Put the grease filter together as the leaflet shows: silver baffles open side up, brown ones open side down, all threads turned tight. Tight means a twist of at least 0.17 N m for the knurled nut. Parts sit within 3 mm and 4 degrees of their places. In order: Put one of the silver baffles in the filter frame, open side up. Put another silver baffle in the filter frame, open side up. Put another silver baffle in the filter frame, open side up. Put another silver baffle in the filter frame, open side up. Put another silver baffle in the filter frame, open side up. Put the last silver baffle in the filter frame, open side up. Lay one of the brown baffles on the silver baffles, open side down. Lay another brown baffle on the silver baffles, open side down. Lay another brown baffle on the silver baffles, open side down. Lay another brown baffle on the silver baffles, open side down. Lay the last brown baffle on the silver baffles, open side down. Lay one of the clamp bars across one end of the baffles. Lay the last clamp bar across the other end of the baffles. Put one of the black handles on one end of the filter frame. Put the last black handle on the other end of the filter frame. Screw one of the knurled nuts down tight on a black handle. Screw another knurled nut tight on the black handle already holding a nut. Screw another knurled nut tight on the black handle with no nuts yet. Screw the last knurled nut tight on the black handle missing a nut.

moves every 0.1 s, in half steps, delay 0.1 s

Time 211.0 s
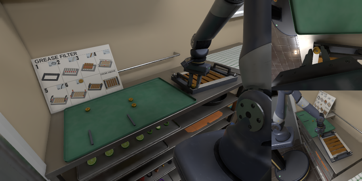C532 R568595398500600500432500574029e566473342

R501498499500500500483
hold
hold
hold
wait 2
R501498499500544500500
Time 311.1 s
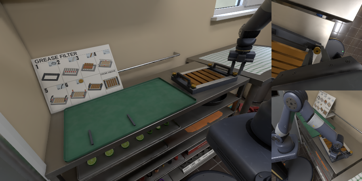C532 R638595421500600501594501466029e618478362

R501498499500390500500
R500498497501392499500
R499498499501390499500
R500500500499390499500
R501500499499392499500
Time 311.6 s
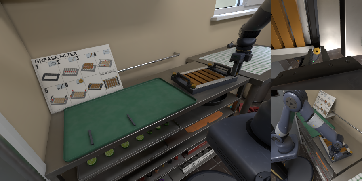C532 R638595421500600501583499557029e618477362

R500498497500392500500
R500498497500390500500
R500498500500388500500
R500500500500392500500
R501500499500390500500
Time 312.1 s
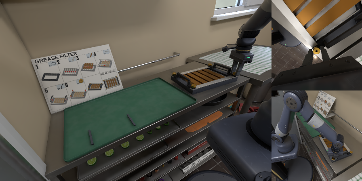C532 R638595421500600501492499600029e618478362

R500498497500392500500
R499498499500398500500
R500498500500438500500
hold
hold
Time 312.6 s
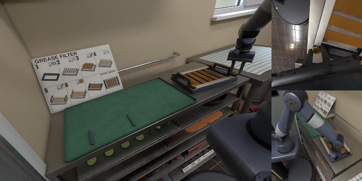C532 R638595421500600501423500564029e617478362

R500500497501500501483
hold
hold
hold
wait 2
R499500499500546500500
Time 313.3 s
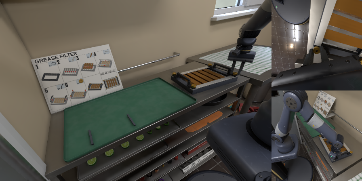C532 R638595420500600501423499564024e618478362

R499500499500594500500
R499500499500610500500
R499500499500610500500
R499500499500612500500
R500500500500612500500
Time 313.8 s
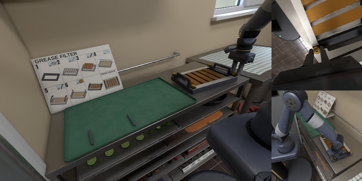C532 R638595420500600501488499599024e618477362

R500500500500608500500
R500500500500610500500
R500500500500608500500
R499500501501610501500
R499500501501610501500
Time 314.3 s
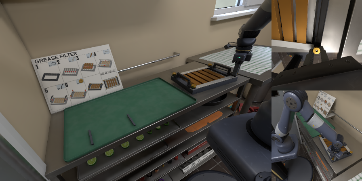C532 R638595420501600501580499560024e618478362

R500500500500612500500
R500500500500612500500
R500500500501608501500
R500500500501610501500
R500500500500608500500
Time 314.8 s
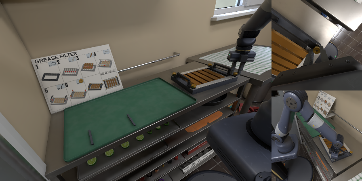C532 R638595420500600501587500451024e618478362

R500500500500612500500
R500500500500610500500
R500500500500610500500
R500500500501608499500
R500500500501610499500
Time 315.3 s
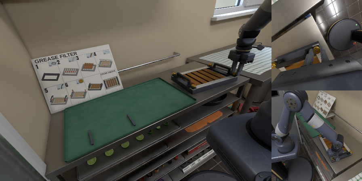C532 R638595420500600500512500401024e618478362

R500500500500610500500
R501500499501612501500
R501500499500610500500
R501500499500608500500
R501500499500600500510
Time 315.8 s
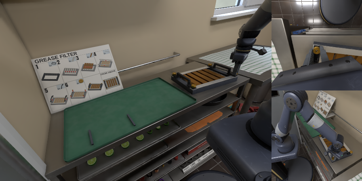C532 R638595420500600501419500441024e618478362

R501500499500564500505
R500500500500522500500
R499498499
R499498499501492499500
R501498499501454499500
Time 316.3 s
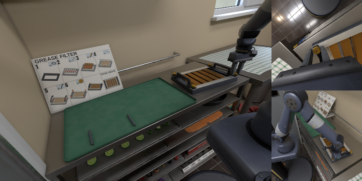C532 R638595421500600501401500486029e618478362

R501500499500412500500
R501500499500392500500
R499498499500392500500
R499498499500392500500
R500500500500392500500
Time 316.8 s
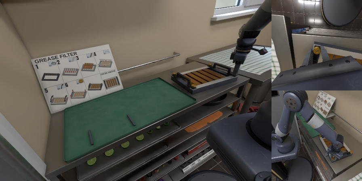C532 R638595420500600501439501421029e618478362

R501500499500390500500
R500498497500392500500
R500498497500392500500
R500500500500388500500
R500500500500388500500
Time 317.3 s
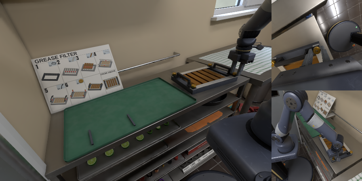C532 R638595420500600501537501407029e618478362

R499498499500392500500
R500498497500392500500
R501500499500392500500
R501500499500390500500
R500498500501390499500
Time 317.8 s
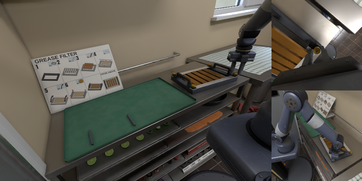C532 R638595420500600501599500486029e618478362

R499498499501390499500
R500500497500388500500
R501500499500392500500
R500498500500390500500
R499498499500390500500
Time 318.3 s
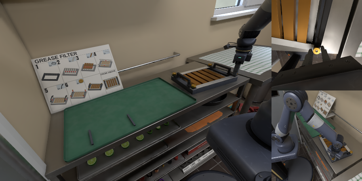C532 R638595420500600501562499579029e618478362

R500500497500390500500
R501500499501390499500
R500500500501390499500
R500498500500390500500
R501498499500400500500
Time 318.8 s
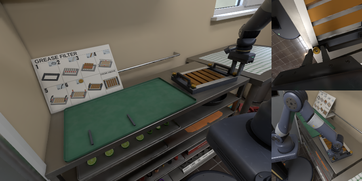C532 R638595421500600501462499592029e618478362

R500500497500436500500
hold
hold
R500498500500500500483
hold
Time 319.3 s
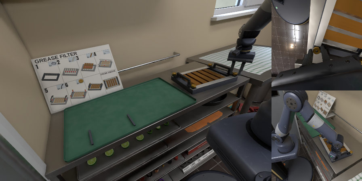C532 R638595420500600501423500564029e618478362

hold
hold
hold
hold
R500500500500546500500
R500500500500594500500
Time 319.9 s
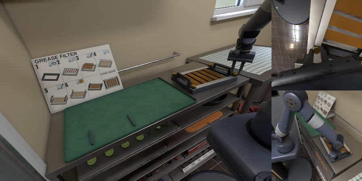C532 R638595420500600501423500564024e618478362

R500500500500610500500
R500500500500612500500
R500500500500612500500
R500500500500612500500
R500500500500612500500
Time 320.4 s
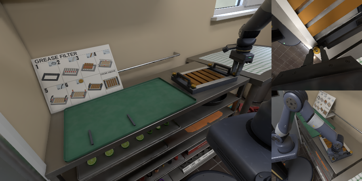C532 R638595420500600501509499600024e618478362

R500500500500612500500
R500500500500612500500
R500500500500610500500
R500500500500612500500
R500500500500612500500
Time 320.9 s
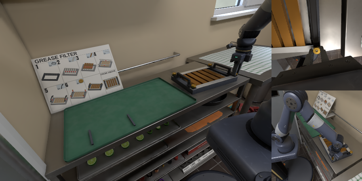C532 R638595420500600501590500543024e618478362

R500500500500612500500
R500500500500610500500
R500500500500610500500
R500500500500610500500
R500500500500610500500
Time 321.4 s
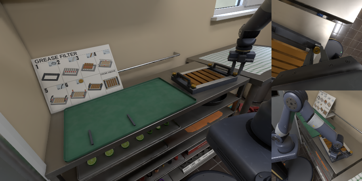C532 R638595420500600501581500442024e618478362

R500500500500608500500
R500500500500610500500
R500500500500612500500
R500500500500610500500
R500500500500610500500
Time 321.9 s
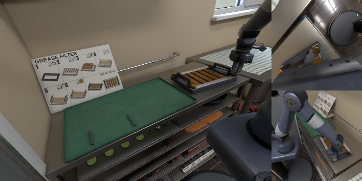C532 R638595420500600501480501402024e618478362

R500500500500612500500
R501500499500610500500
R501500499500610500500
R501500499500602500510
R500500500500564500505
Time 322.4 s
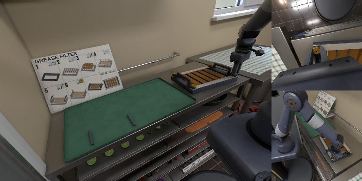C532 R638595420500600501409500458024e618478362

R500500500500520500500
hold
R500498497500492500500
R500498497500454500500
R500498497500412500500
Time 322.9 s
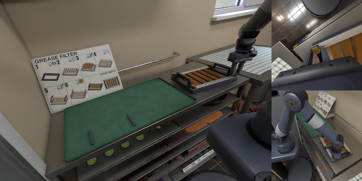C532 R638595421500600501401500483029e618478362

R500500500500394500500
R500500500500392500500
R501500499500390500500
R500498497500388500500
R500498497500390500500
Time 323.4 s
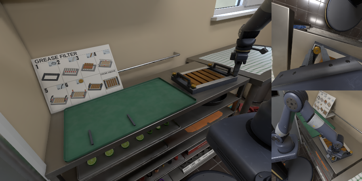C532 R638595421500600501456501410029e618478362

R499498499500390500500
R500500500500392500500
R500500500500390500500
R501500499500390500500
R501498499500388500500
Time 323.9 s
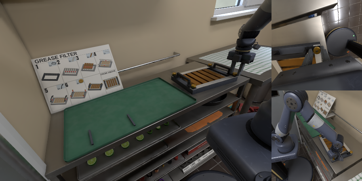C532 R638595421500600501555500417029e618478362

R500498497500392500500
R499498499500392500500
R500500500500392500500
R500500500500390500500
R500500497500390500500
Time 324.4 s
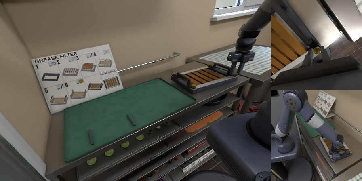C532 R638595421500600501600500507029e618478362

R500498497500390500500
R501498499500390500500
R500498500501390499500
R500500500501390499500
R500500497500392500500
